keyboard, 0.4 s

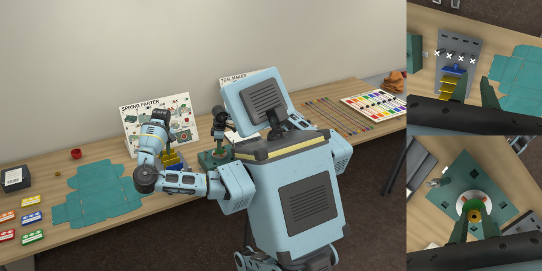R 73 1081 1403, 1 100 0, -13 0 -99, 25. L -198 992 1242, 0 100 -1, -91 -1 -41, 25. Base. Camera 2002, -1 58 81, 100 1 0

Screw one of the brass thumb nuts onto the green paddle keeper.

R> f5 x11
